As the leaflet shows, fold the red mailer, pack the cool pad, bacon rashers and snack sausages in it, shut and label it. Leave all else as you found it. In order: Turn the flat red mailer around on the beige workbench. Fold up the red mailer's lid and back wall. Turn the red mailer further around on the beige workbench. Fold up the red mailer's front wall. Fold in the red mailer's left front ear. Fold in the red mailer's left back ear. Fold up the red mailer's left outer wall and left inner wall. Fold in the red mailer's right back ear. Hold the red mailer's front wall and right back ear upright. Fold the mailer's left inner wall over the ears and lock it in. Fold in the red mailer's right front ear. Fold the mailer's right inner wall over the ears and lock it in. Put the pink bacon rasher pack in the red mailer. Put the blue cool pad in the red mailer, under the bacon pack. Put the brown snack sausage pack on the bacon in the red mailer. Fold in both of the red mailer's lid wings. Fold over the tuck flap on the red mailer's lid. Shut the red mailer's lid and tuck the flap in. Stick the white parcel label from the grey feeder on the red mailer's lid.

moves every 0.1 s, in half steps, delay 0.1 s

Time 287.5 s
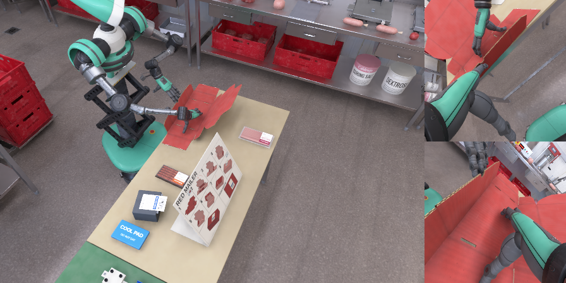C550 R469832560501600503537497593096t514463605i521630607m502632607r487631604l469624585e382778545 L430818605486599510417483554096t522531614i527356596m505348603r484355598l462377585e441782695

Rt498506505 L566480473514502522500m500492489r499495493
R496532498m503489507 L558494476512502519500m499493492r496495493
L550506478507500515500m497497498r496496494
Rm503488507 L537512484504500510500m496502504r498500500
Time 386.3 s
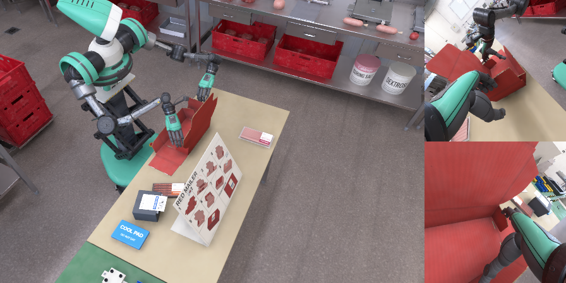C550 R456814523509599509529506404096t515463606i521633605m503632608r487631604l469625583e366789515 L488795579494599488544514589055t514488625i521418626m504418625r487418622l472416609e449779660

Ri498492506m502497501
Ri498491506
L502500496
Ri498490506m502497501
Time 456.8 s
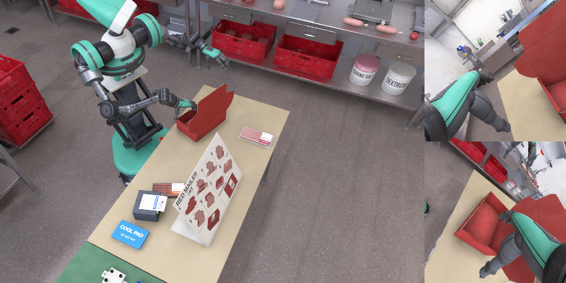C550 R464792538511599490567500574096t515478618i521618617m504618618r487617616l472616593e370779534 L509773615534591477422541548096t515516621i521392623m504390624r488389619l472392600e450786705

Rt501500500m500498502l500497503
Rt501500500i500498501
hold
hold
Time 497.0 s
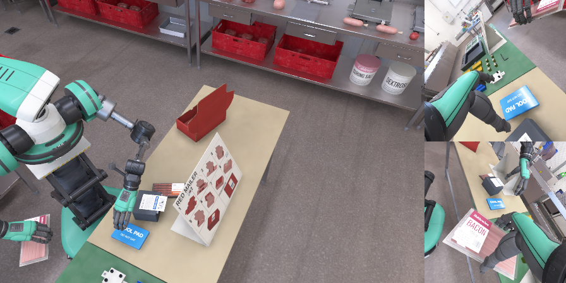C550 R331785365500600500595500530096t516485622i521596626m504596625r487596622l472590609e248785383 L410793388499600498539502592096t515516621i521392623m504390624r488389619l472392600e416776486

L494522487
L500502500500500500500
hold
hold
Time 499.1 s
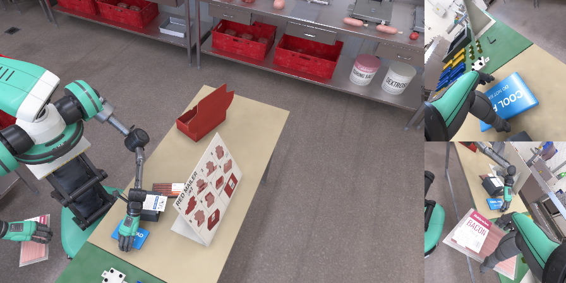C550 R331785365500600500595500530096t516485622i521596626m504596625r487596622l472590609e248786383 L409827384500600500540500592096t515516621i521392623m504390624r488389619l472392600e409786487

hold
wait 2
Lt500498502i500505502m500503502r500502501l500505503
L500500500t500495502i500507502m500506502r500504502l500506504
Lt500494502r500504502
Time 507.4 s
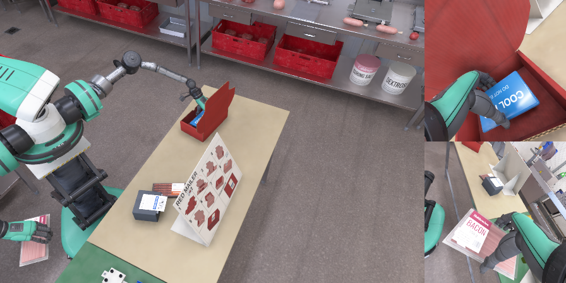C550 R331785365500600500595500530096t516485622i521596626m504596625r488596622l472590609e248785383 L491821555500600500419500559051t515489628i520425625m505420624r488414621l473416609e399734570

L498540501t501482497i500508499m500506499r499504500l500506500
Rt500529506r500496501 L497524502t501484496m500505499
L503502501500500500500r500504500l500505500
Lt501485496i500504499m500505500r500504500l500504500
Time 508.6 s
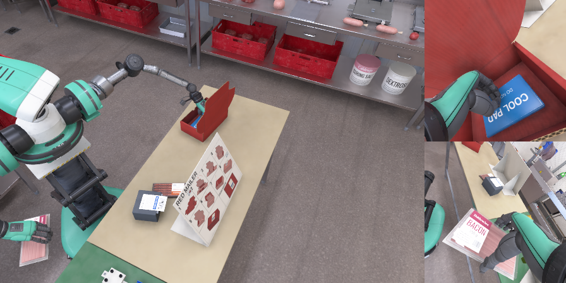C550 R331785365500600500595500530096t516485622i521596626m504596625r488596622l472590609e248785383 L491824555500600500419500558002t516464623i521446624m504447624r488427621l472444609e400735569

L491514501t499500502i500501502m500503501r500505500
Lt500498501i500503500r500505500
Lt500498501r500505500
Lt500497501i500503500r500505500
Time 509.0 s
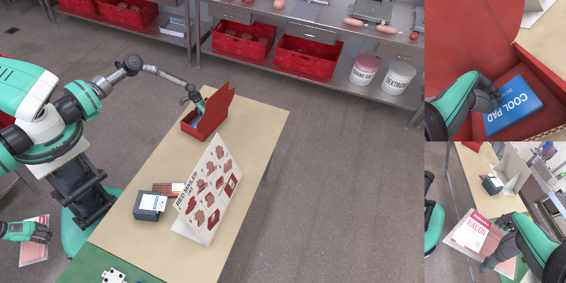C550 R331785365500600500595500530096t516485622i521596626m504596625r488596622l472590609e248785383 L491824555501600499419502558000t515461624i521448625m504450625r488434621l472447609e400735570

L497514499t500502501i500495500m500494500r500509500l500494500
L499494498t500510500i500488499m500488500r500502500l500491500
L500466500t500519499i500480498m500484500r500494500l500487501
L499426510t501522499i500479499m500483500r500487500l500485501
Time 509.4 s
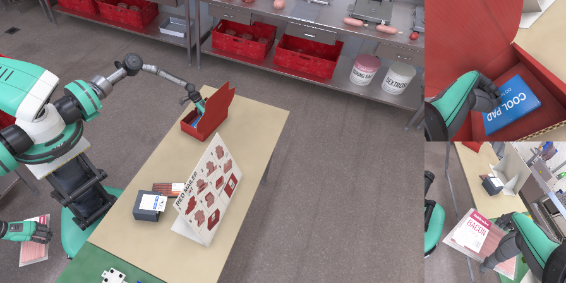C550 R331785365500600500595500530096t516485622i521596626m504596625r488596622l472590609e248786383 L490822555500600500419500558015t515468624i521438625m504439625r488438622l472438609e399734571

L493396519t500519500i500482500m500482500r500484500l500481500
L481386522t500516500i500485501m500483500r500482500l500480500
L465392512t500516501i500485501m500482500r500482500l500481499
L427422494498504501500t500517501i500484501m500482500r500482500l500484497
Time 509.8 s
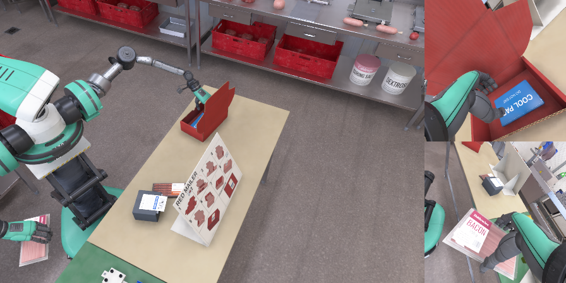C550 R331785365500600500595500530096t516485622i521596626m504596625r488596622l472590609e248785383 L487800559501600500419501558059t515491624i521416625m504417625r488416622l472413610e390724574

L394452470498508501500t500517500i500483500m500482500r500485500l500486495
L389478433498516501500t500517498m500482500r500486499l501490495
L402492401499528503500i500489498m500487499r500489499l500490494
L416500381499536503500i500493498r500491499
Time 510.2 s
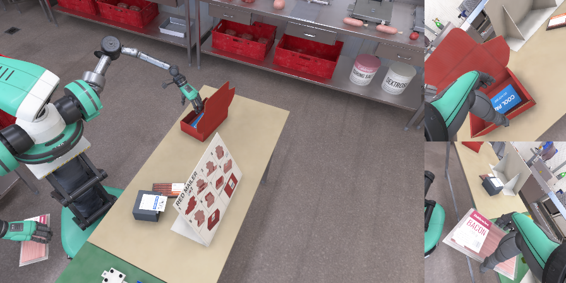C550 R331785365500600500595500530096t516485622i521596626m504596625r488596622l472590609e248785383 L466793547501600500426501567096t515512623i521397625m504394625r488397621l473400605e373714577

L424504375498536501500t500502499
L429504372498536501500r500497500l499496498e497484495
L434504369498538501500l499496498e517486489
L447504363499536503500
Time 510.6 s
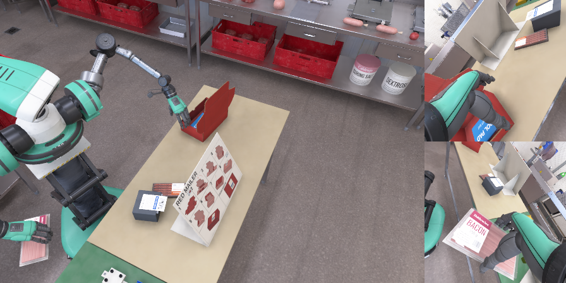C550 R331785365500600500595500530096t516485622i521596626m504596625r488596622l472590609e248785383 L451794521501600500445501584096t515513622i521395624m504392625r487391621l472396602e372711576

L465506357498534501500
L484506354498532501500
L496508354498530501500
L503508354498528501500
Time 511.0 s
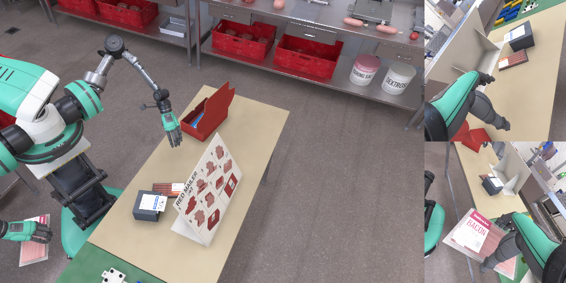C550 R331785365500600500595500530096t516485622i521596626m504596625r488596622l472590609e248785383 L447795492500600500466500594096t515514622i521395624m504392625r487391621l472394601e388713571

L507506354498528501500
L509506360497526499500
L510506369497524499500
L510506373497522499500e577676423
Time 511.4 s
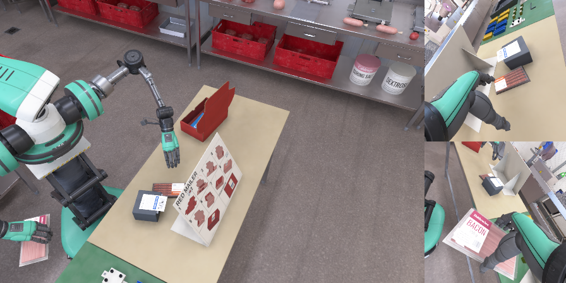C550 R331785365500600500595500530096t516485622i521596626m504596625r488596622l472590609e248785383 L448796463500600500485500599096t515514622i521395624m504392625r487391621l472394601e409735562

L511506368497524499500e565672393
L507504394499520498500e544612401
L501504445
hold
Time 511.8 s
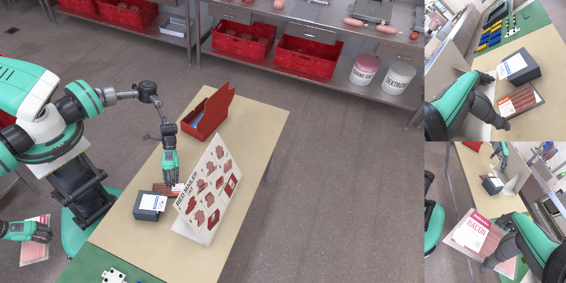C550 R331785364500600500595500530096t516485622i521596626m504596625r488596622l472590609e248785383 L450797443500600500497500600096t515514622i521395624m504392625r487391621l472394601e419760544

hold
hold
hold
hold
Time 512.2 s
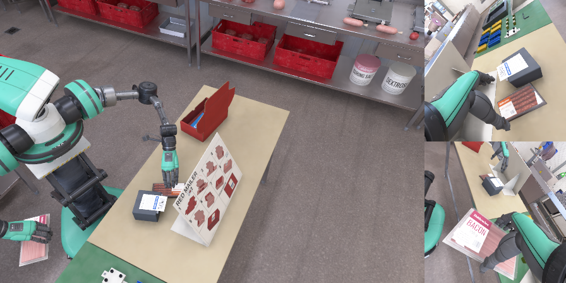C550 R331785365500600500595500530096t516485622i521596626m504596625r488596622l472590609e248785383 L450797443500600499497501600096t515514622i521395624m504392625r487391621l472394601e419760544

hold
L501500502
hold
hold
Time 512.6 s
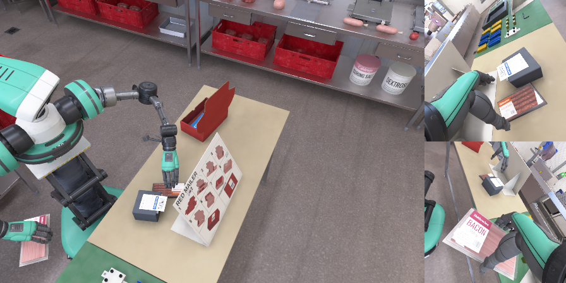C550 R331785365500600500595500530096t516485622i521596626m504596625r488596622l472590609e248785383 L450797443500600499497501600096t515514622i521395624m504392625r487391621l472394601e419760544

hold
L490534504
L484570508
L485592507500502500500
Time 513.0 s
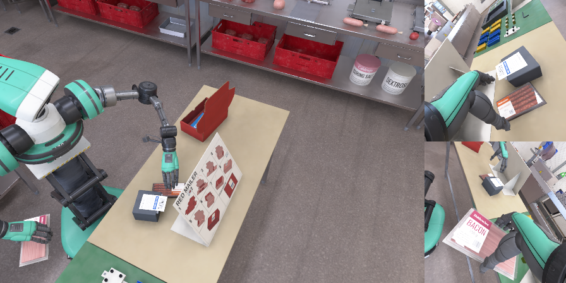C550 R331785365500600500595500530096t516485622i521596626m504596625r488596622l472590609e248785383 L448804444500600499497501600096t515514622i521394624m504392625r487391621l472394601e418760546

L494592501
Rt498529505 L498588497
L500578496
L500558496
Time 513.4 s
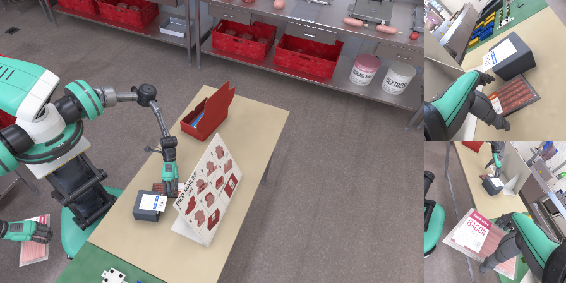C550 R331785365500600500595500530095t515485622i521596626m504596625r488596622l472590609e248785383 L447822444500600499498501600096t515514622i521394624m504392625r487391621l472394601e416766545

L499536498
Rt499530505 L498518501
hold
hold
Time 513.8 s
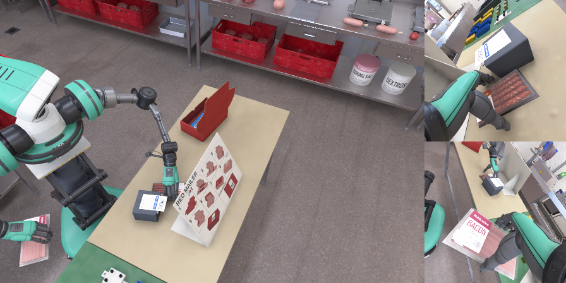C550 R331785365500600500595500530095t515485622i521596626m504596625r488596622l472590609e248785383 L447827443500600499498501600096t515514622i521394624m504392625r487391621l472394601e416768544

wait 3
L500496500
Rt500530505
hold
hold
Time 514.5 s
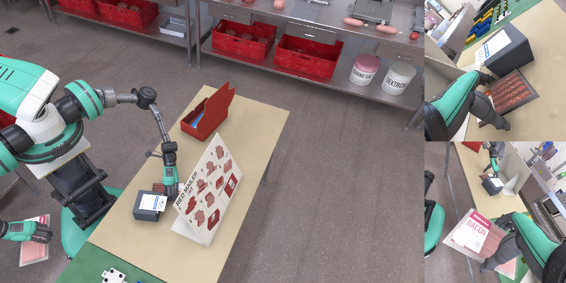C550 R331785365500600500595500530095t515485622i521596626m504596625r488596622l472590609e248785383 L447827443500600499498501600096t515514622i521394624m504392625r487391621l472394601e416768544

Lt500498501i500503501m500503501r500504501l500503502
L500502500t500496502i500505501m500505501r500506501l500505503
Li500505501m500505501
Lt500496501i500502500m500505500r500504500l500504502
Lt500495501i501495499m500504500r500504500l500504502
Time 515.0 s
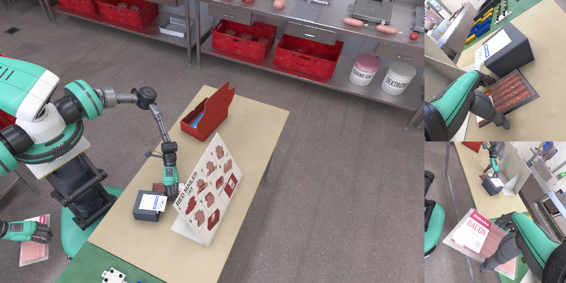C550 R331785365500600500595500530095t515485622i521596626m504596625r488596622l472590609e248785383 L447827443500600499498501600095t515510624i520403627m504397626r488397622l472399604e416768544

Lt500494501m500504500r500504500
Lt500494500m500505500r500504500l500498499
Lt500495500i500496499r500504500l500498499
Lt500502500m500504500r500504500l500501501
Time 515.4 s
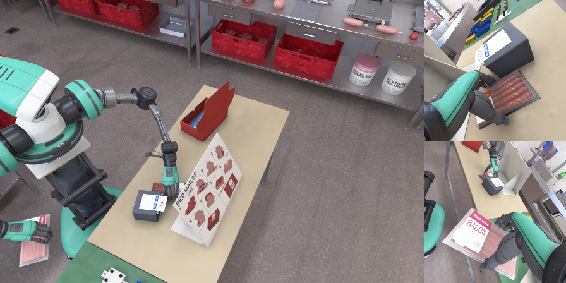C550 R331785365500600500595500530095t515485622i521596626m504596625r488596622l472590609e248785383 L447827443500600499498501600087t515503625i521399626m504402625r488402622l472400605e416768544

Rt501530505i499482501 Lt500503500m500505500r500504500l500499499
Lr500504500l500501500
Lm500505500r500504500l500503502
Lt500494501i500503501m500501500r500500499
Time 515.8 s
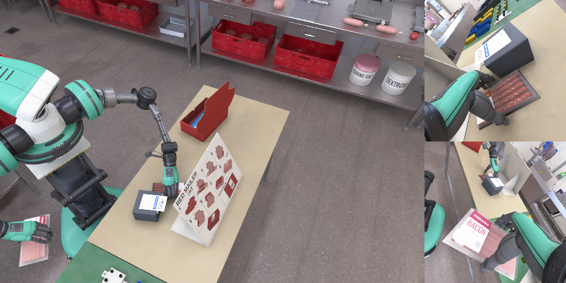C550 R331785365500600500595500530095t516485622i520596626m504596625r487596622l472590609e248785383 L447827443500600499498501600089t515506624i521396625m504407625r488407622l472403606e416768544

Lt500481502i500509502m500503499r500499500
Lt501470501i499514503m500505499
Lt500471501i499513503m500509500r500505501
Lt501473500i499511502m501513500r500507501l500501501
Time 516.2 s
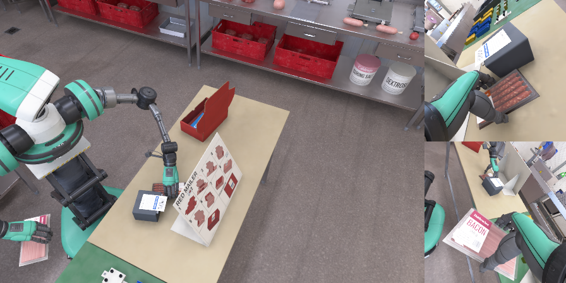C550 R331785365500600500595500530095t516485622i520596626m504596625r487596622l472590609e248785383 L447827443500600499498501600080t515500625i521404627m504405625r487404622l472405607e416768544

Lt501474500i500511502
Rt499530505
R506498501500504500500 L499496503
R529504505500520500500 L499484506t500473499
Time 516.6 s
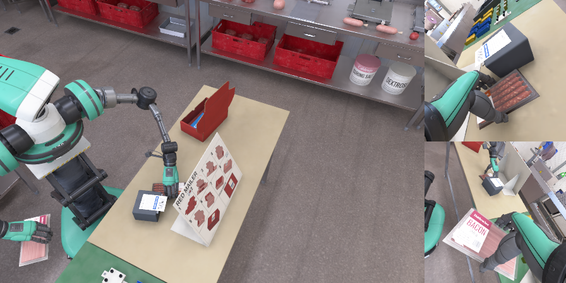C550 R331785365500600500595500530095t516485622i520596626m504596625r487596622l472590609e248785383 L447827443500600499498501600080t516500625i521404627m504406625r487406622l472407608e416768544

R559510511500536500500 L500464507
R575512514500546500500 L501432513
R580512514499548498500 L501402516t498473500m500512499
R578512512499550498500 L499382517
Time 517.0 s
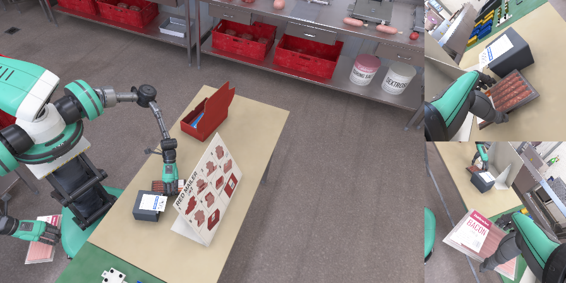C550 R343787367499600500600501505095t516485622i520596626m504596625r487596622l472590609e252784379 L447818445501600499498501600080t516500625i521404627m504406626r487406622l472407608e416762548

R577512513499550498500t498530505e557512481 L492380510501496502500
R577512513499550498500e571520486 L461402494501480502500
R580514514499548498500 L427434475501462502500
R580514514498548497500 L400472461501450502500
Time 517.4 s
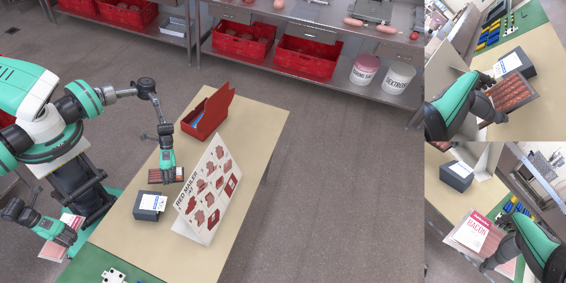C550 R359791369499600500596501470095t516485622i520596626m504596625r487596622l472590609e266787375 L442796446500600500489500599080t515500625i521404627m503406625r487406622l472407608e416755550

R580512514498550497500 L388496452501444502500
R580512514499550498500 L383506448501442502500
R574510513499546498500 L391504450500444500500
R547506508499530498500t498529505m501489499r500496501 L432500467499462498500t498473499m501512499r501505500
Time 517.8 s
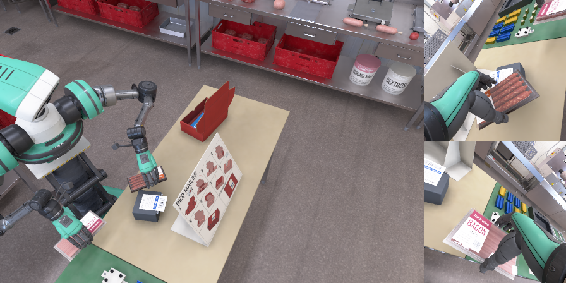C550 R375794372500600500580501440095t516485622i520596626m504596625r487596622l472590609e286791376 L420795437500600500451500587080t516500625i521404627m503406625r487406622l472407608e419766539

L473498486
R501498502
Ri500482501r500497500
hold
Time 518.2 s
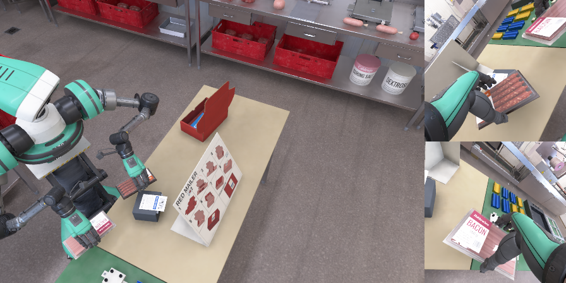C550 R379794373500600500574500433095t515485622i520596626m504596625r487596622l472590609e289791377 L414795434501600500441501581080t515500625i521404627m504406625r488406622l472407608e420769534

hold
R500498500 L500502500
hold
hold
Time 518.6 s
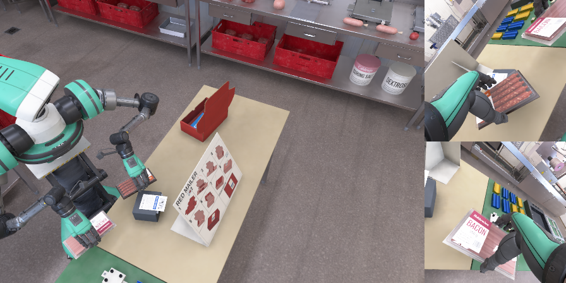C550 R379794373500600500574500433095t515485622i521596626m504596625r487596622l472590609e289791377 L414795434501600500441501581080t515500625i521404627m504406625r488406622l472407608e419769534

hold
B500501500
B499504500
B498508501
Rt500529505 L502498503498500501500 B497512501
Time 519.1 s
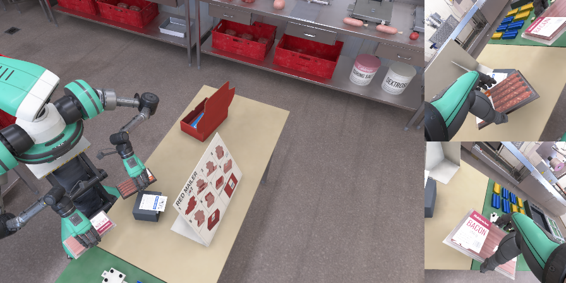C550 R379794373500600500574500433095t515485622i521596626m504596625r487596622l472590609e290791378 L414795434501600500441500581080t515500625i521404627m504406625r488406622l472407608e420769536

B496516501
L501500502 B494520501
B493524502
B492528503
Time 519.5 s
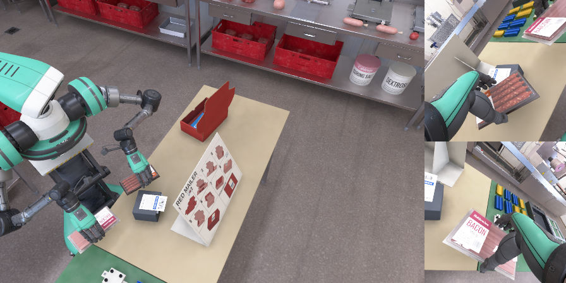C550 R383794380500600500574500433095t515485622i521596626m504596625r487596622l472590609e294791386 L418796441500600499441501581080t515500625i521404627m504406625r488406622l472407608e424769544

B492532503
B490535503
B489538503
L499498503 B488542503
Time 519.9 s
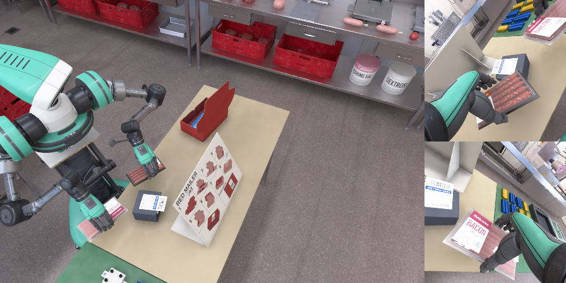C550 R390794393500600500575500434095t515485622i521596626m504596625r487596622l472590609e301791399 L425796454500600499440501580080t515500625i521404627m504406625r488406622l472407608e429769558

B488545503
Lt498473500i500509501r500506500 B487547504
B487550504
B486552504
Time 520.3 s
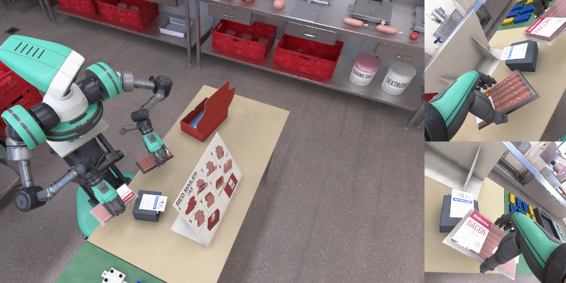C550 R400794411500600500576500435095t515485622i521596626m504596625r487596622l472590609e311791416 L434796473500600499440501580080t515500625i521405627m504406625r488406622l472407608e438769577

B485554504
B484556505
Rt501529506m500489500 Lt499473500r501507501 B484558505
B484558505
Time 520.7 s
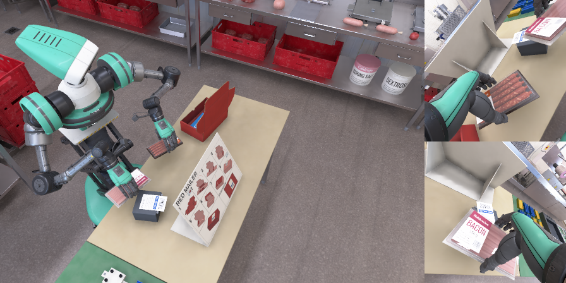C550 R411794433500600500576500436095t515485622i521596626m504596625r487596622l472590609e322791437 L444795495500600499439501579080t514501625i521405627m504406625r487406622l472407608e447769600

B484558505
B484559505
Lt500473500i500507501r500506500 B484560505
B484560505
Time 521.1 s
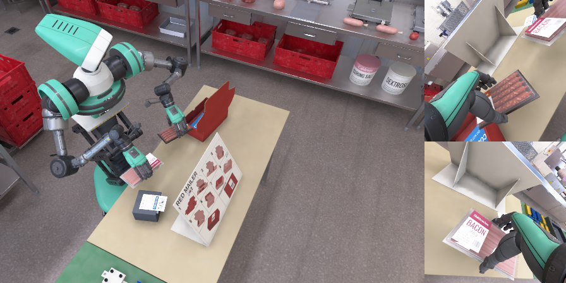C550 R423794457500600500577500437096t516485622i521596626m504596625r487596622l472590609e335791460 L455795520500600499438501578080t514501625i521405627m504406625r488406622l472407608e457769624

B484559505
B484558504
B484557504
Rt499529506 B484556504
